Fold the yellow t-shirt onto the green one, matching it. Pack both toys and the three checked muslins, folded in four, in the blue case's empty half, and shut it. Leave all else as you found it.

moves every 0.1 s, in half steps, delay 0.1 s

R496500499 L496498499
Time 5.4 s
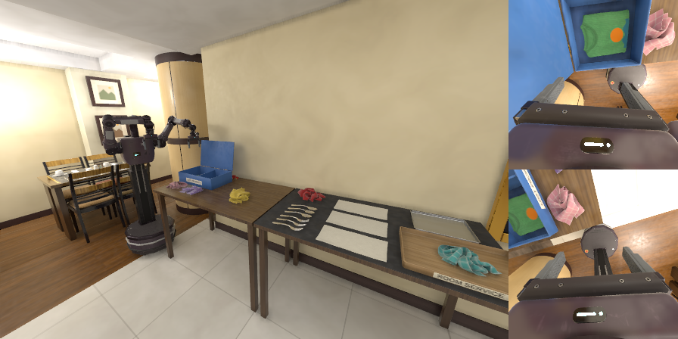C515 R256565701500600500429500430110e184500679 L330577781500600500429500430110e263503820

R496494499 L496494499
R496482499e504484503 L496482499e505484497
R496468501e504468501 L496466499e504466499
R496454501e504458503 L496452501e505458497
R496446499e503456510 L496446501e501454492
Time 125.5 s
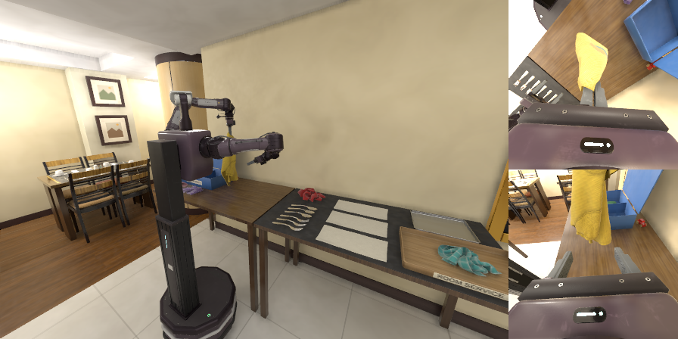C515 R489584608425542550556500583080e520532496 L448536641500600500480500598003e378472596

hold
R490496513500492500497 L496500499500510500500
R484492526500484500495 L496500499500520500500e511508506
R481492534500482500500 L496498501500522500500
R481492534500482500500 L496500501498522500500
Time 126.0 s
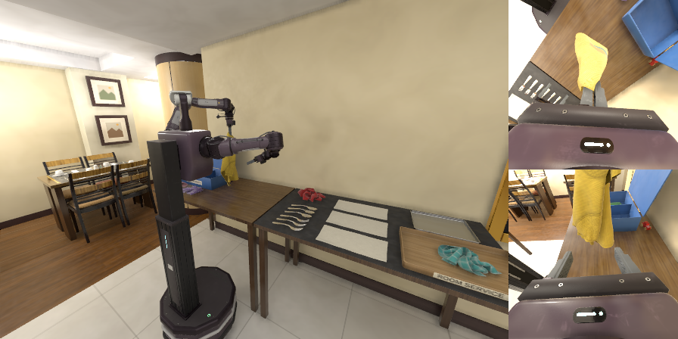C515 R487583613420542543547500588080e521530505 L448536642500600500492500600003e378473597

R480492530500482500500 L494498497500524500500
R480492528500482500494 L495498495500524500500e510504503
R482490528502482498500 L497498495500522500500
R484492530500484498497 L496500497500522500500
R482492530500484500500 L496498499500522500500
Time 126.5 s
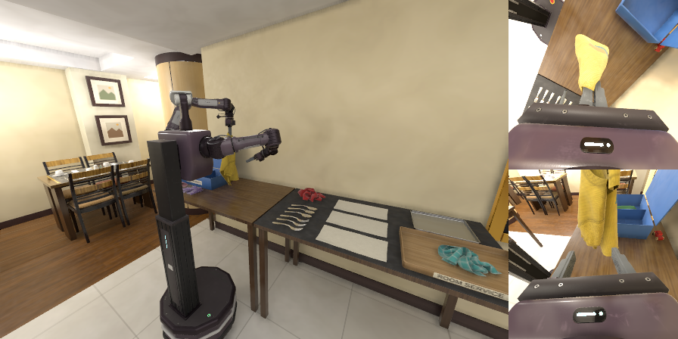C515 R483581622414543528531500595066e519527522 L448536641499600500514500599003e378472596

R482492530500482500497 L496498499500522500500e509508505
R482492530500482500500 L496498499500522500500
R482492530500482500497 L496500499500522500500
R482492530500482500500 L494500497500522500500
R484492528500484500500 L494498497500522500500
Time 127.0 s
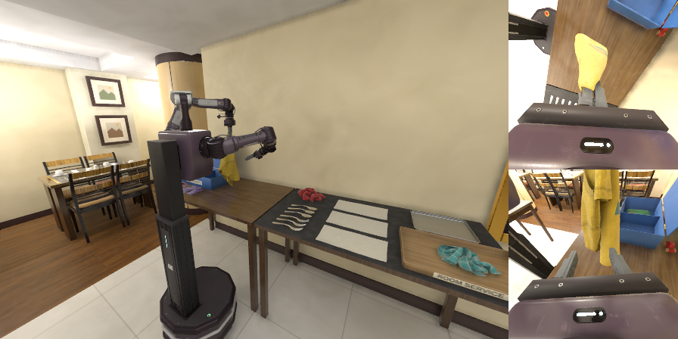C515 R479580630410542512514500599060e513526540 L448536641499600500534500594003e378472596

R488496515
R494498503 L496498497500504498500
hold
hold
hold
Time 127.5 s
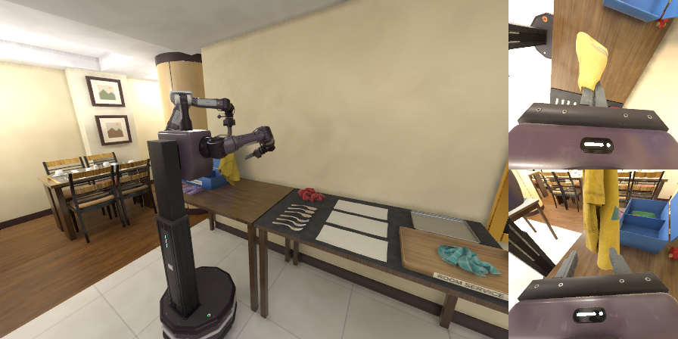C515 R478579633410542509510500599060e511526544 L448536641500600500540500592003e377472596

hold
hold
L496500499
R496498499
hold
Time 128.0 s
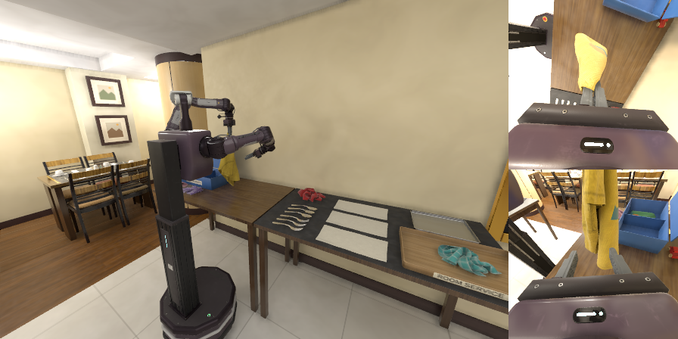C515 R478579633410542509510500599060e511526544 L448536641500600500540500592003e377472596

hold
hold
hold
hold
hold
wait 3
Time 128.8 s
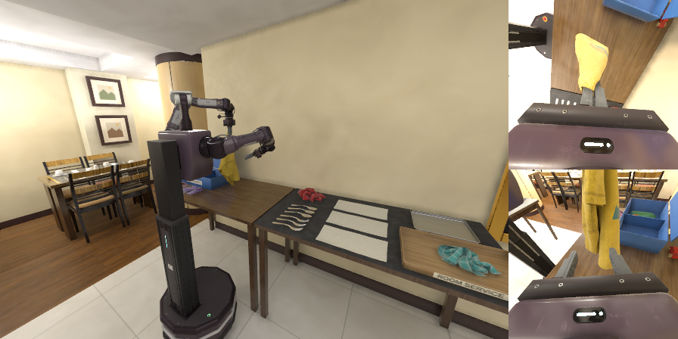C515 R478579633410542509510500599060e511526544 L448536641500600500540500592003e377472596

hold
hold
hold
hold
hold
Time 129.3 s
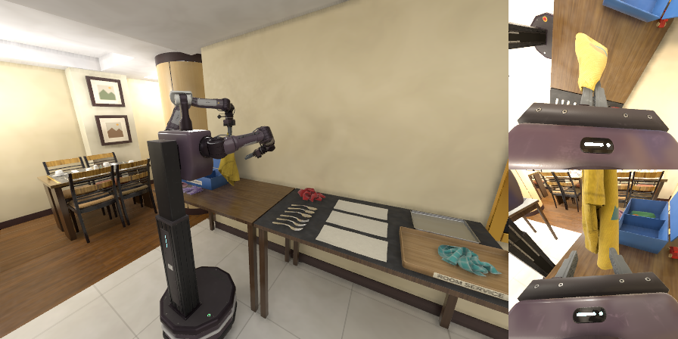C515 R478579633410542509510500599060e511526544 L448536641500600500540500592003e377472596

hold
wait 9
R494500497500498498494
R474502498500494498500
R453504502500492500488
R443508502500492500500
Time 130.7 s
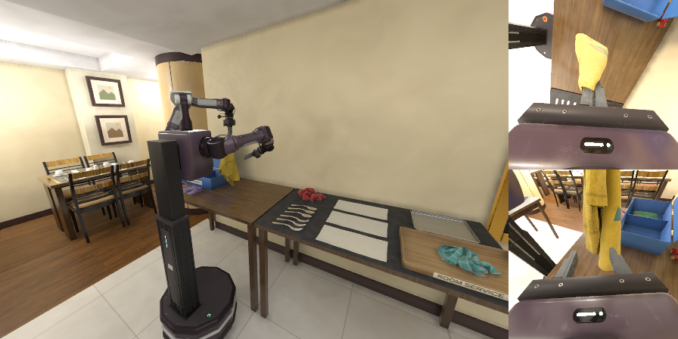C515 R473580633410542506507500600054e509526546 L448536641500600500540500592003e377472596

R443508502500492500488
R445506503500492500500
R447506501500492500500
R452506499
R456506498
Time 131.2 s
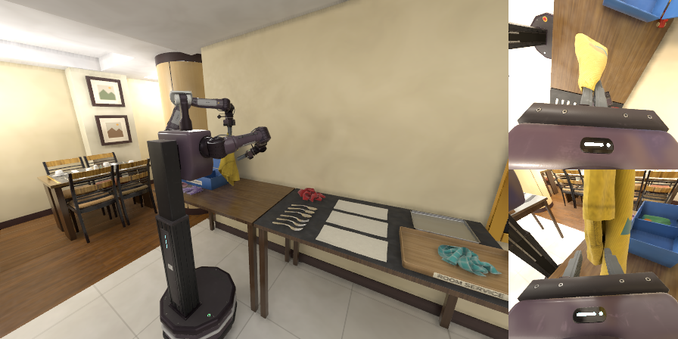C515 R458582634409542499499500600042e507527550 L448536642500600500540500592003e377472596

R458506496
R458506496
R458504498
R460506499
R476504497
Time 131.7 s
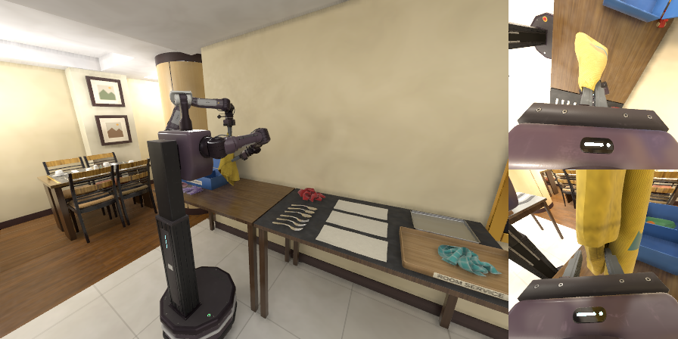C515 R447584634409542500500500600042e507529551 L448536641500600500540500592003e377472596

R492500497
hold
hold
hold
hold
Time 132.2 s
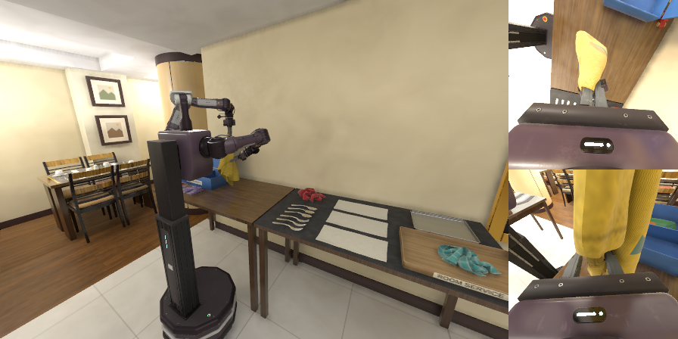C515 R447585634409542500500500600042e507530551 L448536641500600500540500592003e377472596

hold
hold
hold
hold
hold
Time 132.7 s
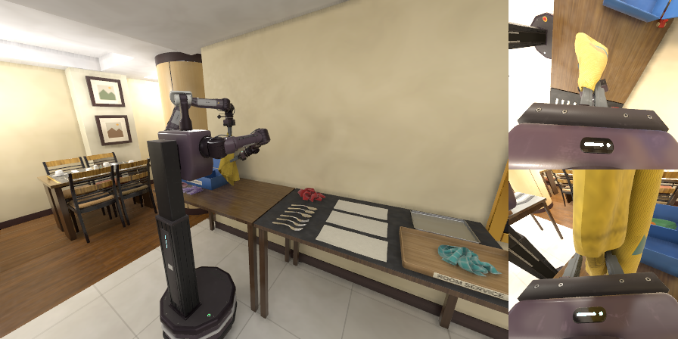C515 R447584634409542500500500600042e507530551 L448536641500600500540500592003e377472596

hold
hold
hold
hold
hold
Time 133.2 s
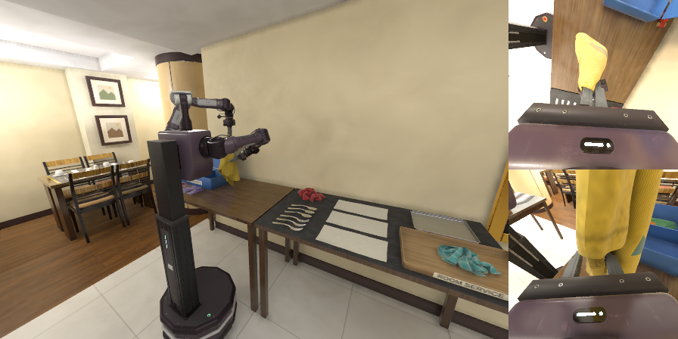C515 R446584634409542500500500600042e507530551 L448536642500600500540500592003e377472596

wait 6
R496498497500500500460
R496498497500500500460
R498500498500500500460
hold
hold
R498498500500500500471
hold
R496498497
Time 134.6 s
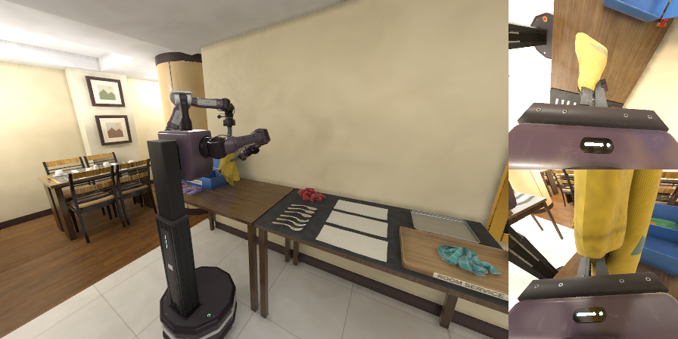C515 R447585634409542500500500600003e507530551 L448536641500600500540500592003e377472596

hold
hold
hold
hold
R505496497501502496500 L496500499500486500500
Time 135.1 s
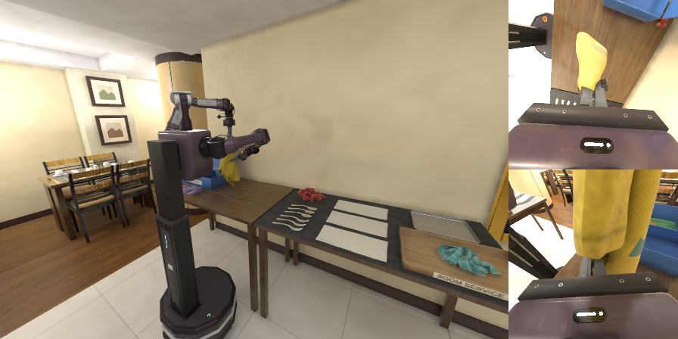C515 R447585634409542500500500600003e507530551 L448536641500600500540500592003e377472596

R513492496501506494500 L496500501500470500500
R515492494499508494500 L496500501500466500500
R515492492499508494500 L496502501500466500500
R513492492499508494500e506482487 L494502501500466500500e518514515
R513492494499508494500 L494500501500466500500
